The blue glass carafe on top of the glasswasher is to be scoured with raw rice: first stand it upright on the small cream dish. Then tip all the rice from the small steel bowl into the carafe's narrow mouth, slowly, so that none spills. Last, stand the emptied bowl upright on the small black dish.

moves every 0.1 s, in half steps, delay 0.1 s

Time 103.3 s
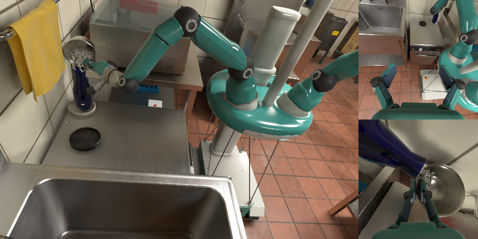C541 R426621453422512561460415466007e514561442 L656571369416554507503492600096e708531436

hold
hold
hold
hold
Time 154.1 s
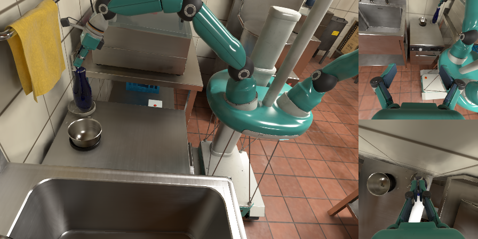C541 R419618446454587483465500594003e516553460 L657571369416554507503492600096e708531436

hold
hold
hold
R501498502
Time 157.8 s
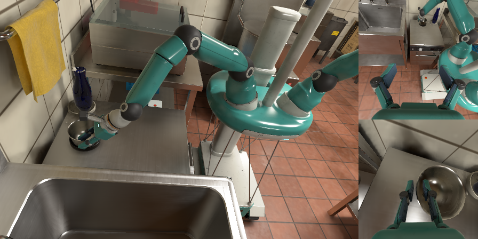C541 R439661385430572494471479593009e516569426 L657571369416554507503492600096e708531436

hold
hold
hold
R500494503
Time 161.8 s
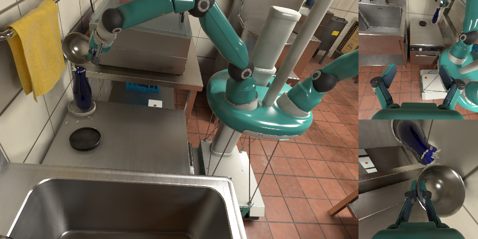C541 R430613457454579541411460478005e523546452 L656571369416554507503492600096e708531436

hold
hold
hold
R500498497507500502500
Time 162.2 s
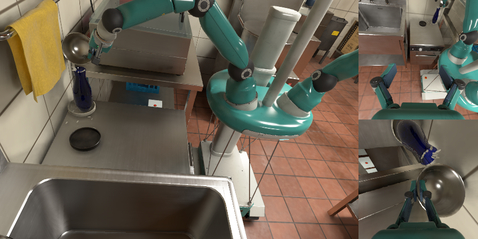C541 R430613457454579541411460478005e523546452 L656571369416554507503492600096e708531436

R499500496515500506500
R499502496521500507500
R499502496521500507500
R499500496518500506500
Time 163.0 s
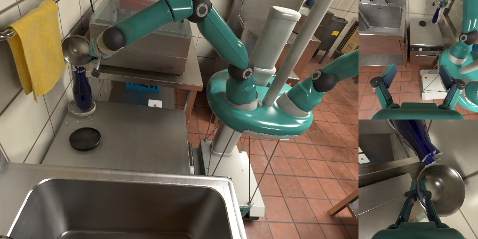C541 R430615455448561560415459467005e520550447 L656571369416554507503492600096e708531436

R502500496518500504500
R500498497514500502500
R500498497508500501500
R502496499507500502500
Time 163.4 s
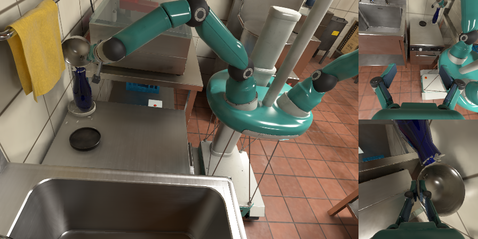C541 R430615454447554566415462463005e519552444 L656571369416554507503492600096e708531436

R500496500507500502500
R499496498506500501500
R500498497506500501500
R502498499508500501500
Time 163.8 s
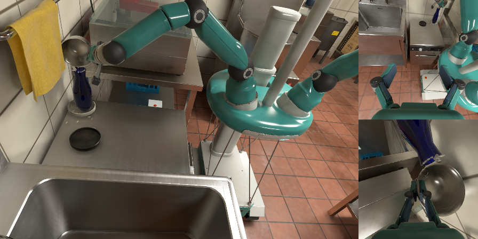C541 R430615454447550568416463462005e519553443 L656571369416554507503492600096e708531436

R502498499508500501500
R500496497506500501500
R499496498506500501500
R500496500507500502500
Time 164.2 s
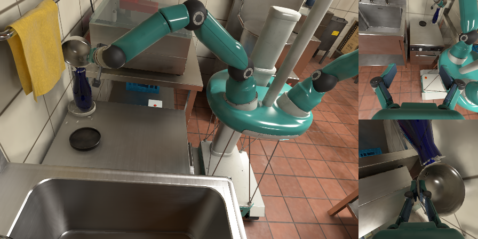C541 R430615453447547571416464460005e518555442 L657571369416554507503492600096e708531436

R500498500507500502500
R502498499507500502500
R502498499507500502500
R500498497507500499500
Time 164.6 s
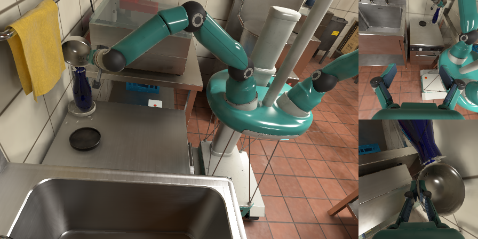C541 R430615453446542573416465458005e517556441 L657571369416554507503492600096e708531436

R500496497507500499500
R500496497507500502500
R502498499507500502500
R500498500506500501500
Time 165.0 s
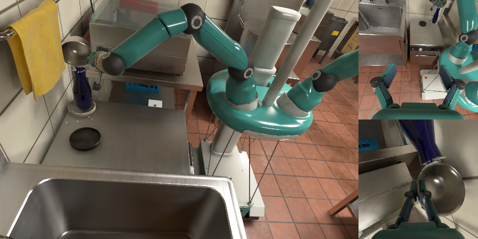C541 R430615452446538575416467456005e517558440 L657571369416554507503492600096e708531436

R500498500506500501500
R502498499507500502500
R502498499507500502500
R499496498508500501500
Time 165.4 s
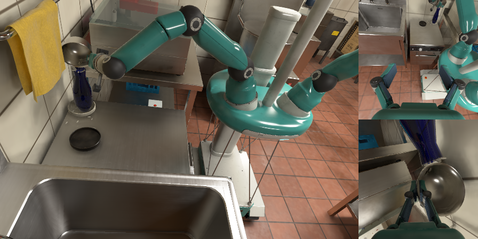C541 R430615452445534576417468455005e516559439 L657571369416554507503492600096e708531436

R499496498
R500498497506500501500
R502498499507500502500
R502498499507500502500
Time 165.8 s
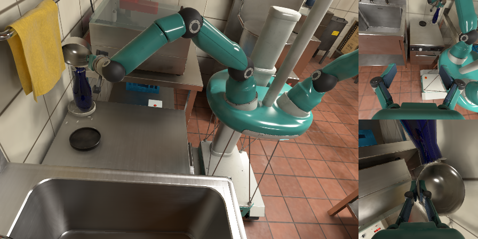C541 R430615451445530578417470453005e515561438 L657571369416554507503492600096e708531436

R500498497507500502500
R500498497508500501500
R500496500507500499500
R500498500506500501500
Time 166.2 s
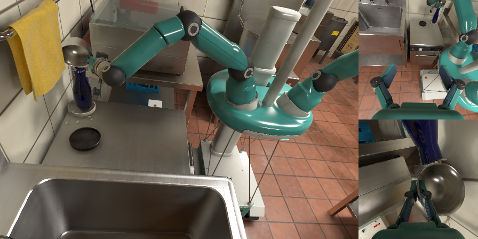C541 R430615451445525580417472451005e515562437 L656571369416554507503492600096e708531436

R502498499507500502500
R500498497507500502500
R500496497506500501500
R500498500506500501500
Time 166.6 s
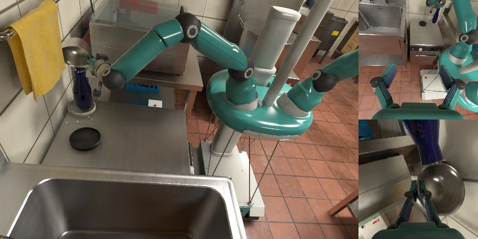C541 R430615450445521581417474450005e514564436 L656571369416554507503492600096e708531436

R500498500507500502500
R500498500
hold
hold
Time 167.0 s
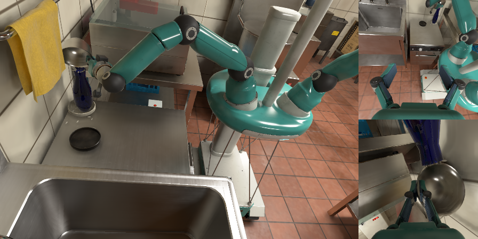C541 R430615450445518581417475450005e514565435 L657571369416554507503492600096e708531436

hold
hold
R502498506496498501500
R503498513490496503500
R503496520482496509500
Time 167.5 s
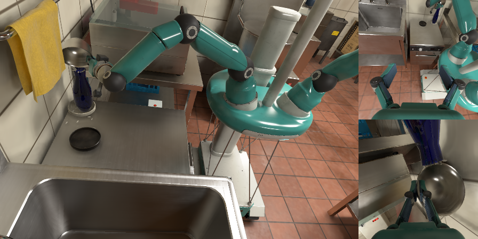C541 R431615451443521580418472449005e515563437 L656571369416554507503492600096e708531436

R504496525476494511500
R504498528471494512500
R503496530467496513500
R504496528465500514500
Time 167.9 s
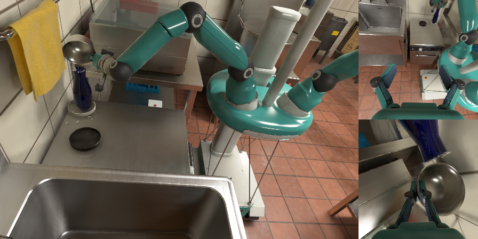C541 R431615457438531572424455454005e518554443 L657571369416554507503492600096e708531436

R504496522465500514500
R506498501467500516500
R505498481467500516500
R505498458467498516500
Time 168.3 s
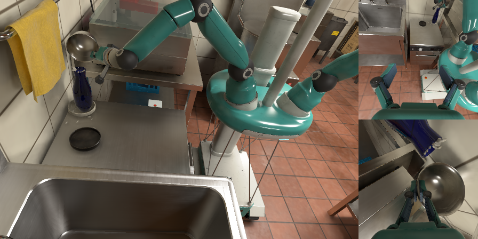C541 R432615457434541563430436468005e522548447 L657571369416554507503492600096e708531436

R505498445467498516500
R504498441468498515500
R504498441468500515500
R504498441465500514500
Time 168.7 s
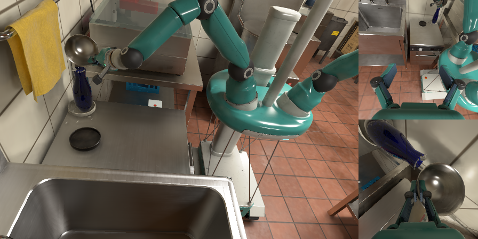C541 R434615445429547552438423484005e525545445 L656571369416554507503492600096e708531436

R506498439464500513500
R506498439466500511500
R504498441466500511500
R503498439465502510500
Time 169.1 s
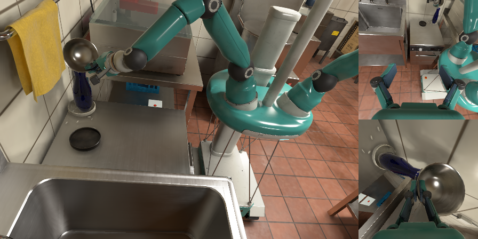C541 R435615432424552539445417506005e527544444 L656571369416554507503492600096e708531436

R504498441465502510500
R506500439465502507500
R506504442465504507500
R506508442464506506500
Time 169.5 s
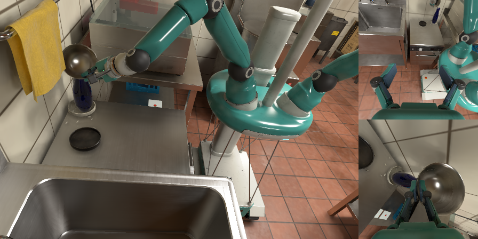C541 R436616419422557527451418529005e528544442 L657571369416554507503492600096e708531436

R505514445465506504500
R505518448466506501500
R505524451464508500500
R504532454466510499500
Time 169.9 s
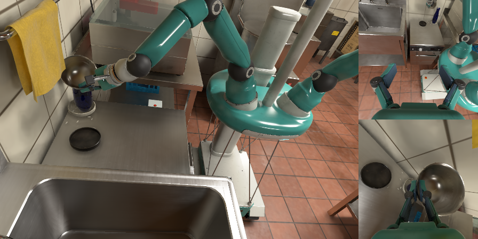C541 R437620407422561515454428552005e527546439 L657571369416554507503492600096e708531436

R506538455465510497500
R505544458466512496500
R503548462468514495500
R503554465468516492500
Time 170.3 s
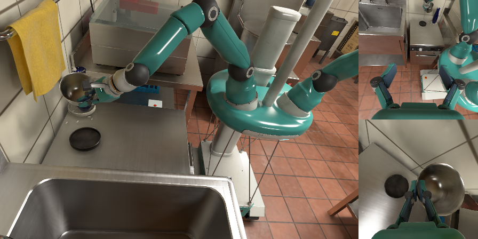C541 R438630398425566507458445573005e525550435 L657571369416554507503492600096e708531436

R504556466468516492500
R504558466468516492500
R504558469469516493500
R503560472474516493500
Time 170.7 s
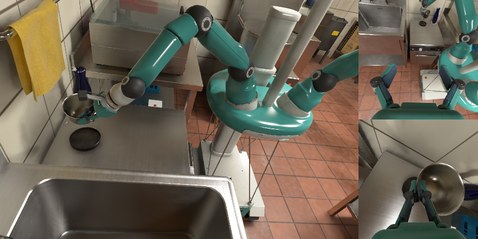C541 R439643391430572500465467588005e521557431 L657571369416554507503492600096e708531436

R503558478479512493500
R503548488488508497500
R502534496494504499500
R500518500
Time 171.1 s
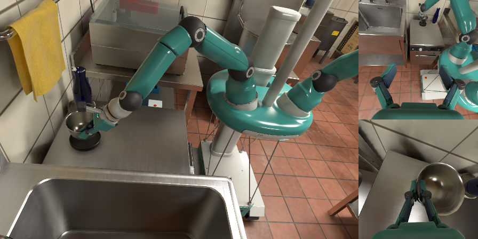C541 R439654387432574497471477593005e518564428 L656571369416554507503492600096e708531436

hold
hold
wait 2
R500506500
R502514499498498501500
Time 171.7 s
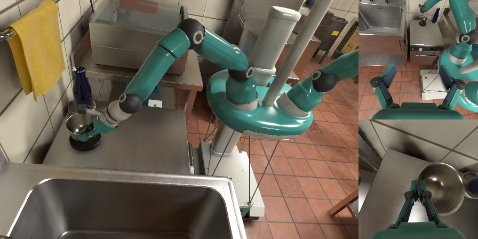C541 R439655387432574496471477593005e517565427 L656571369416554507503492600096e708531436

R500520500
R500518500497500500500
R500512500
R501508502
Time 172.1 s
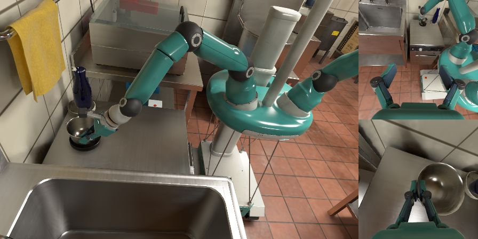C541 R439659387432574495470479593005e516568427 L656571369416554507503492600096e708531436

hold
R500500503
hold
hold
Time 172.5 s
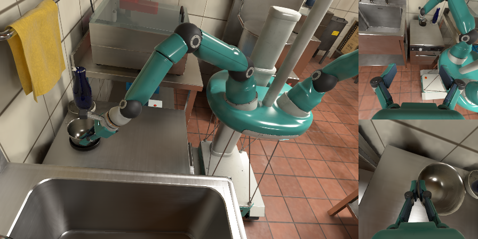C541 R439660387432574495470479593005e516568427 L657571369416554507503492600096e708531436

R500498500500500500529
hold
hold
hold
hold
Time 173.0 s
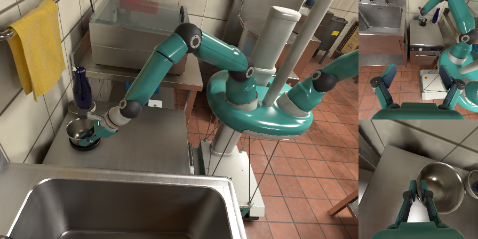C541 R439660387432574495470479593022e516568427 L657571369416554507503492600096e708531436

hold
R501496502
R510486503
R521474504
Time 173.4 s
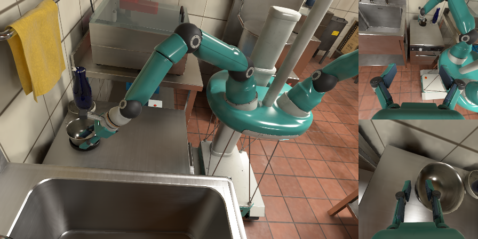C541 R439660387432574495470479593035e517567427 L656571369416554507503492600096e708531436

R536458504
R549446507
R558438513
R560436522
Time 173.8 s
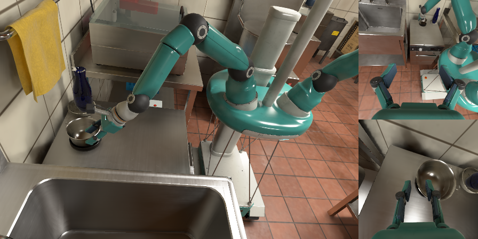C541 R448651388432573495470479593035e522555431 L656571369416554507503492600096e708531436

R558440526
R554446527
R543460522
R528472516
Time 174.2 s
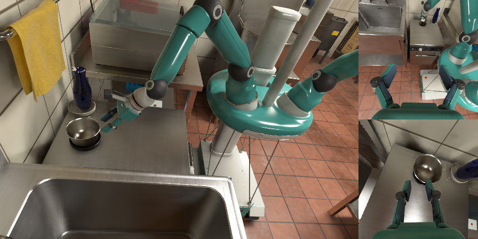C541 R460639393432573495470479593035e530544437 L657571369416554507503492600096e708531436

R512486509
hold
hold
R500498500
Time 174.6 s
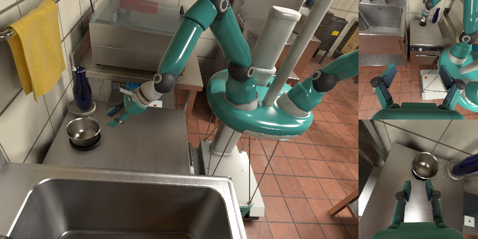C541 R462637395432573495470479593035e532542438 L657571369416554507503492600096e708531436

hold
hold
hold
hold
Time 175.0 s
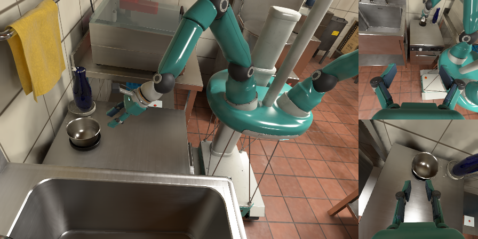C541 R463637395432574495470479593035e532542438 L657571369416554507503492600096e708531436

hold
hold
hold
hold
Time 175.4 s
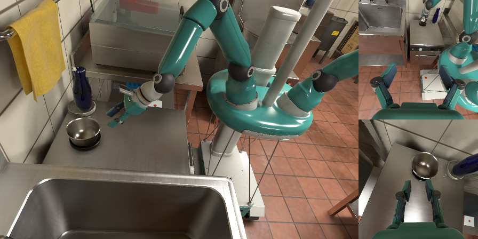C541 R463637395432574495470479593035e532542438 L657571369416554507503492600096e708531436

done
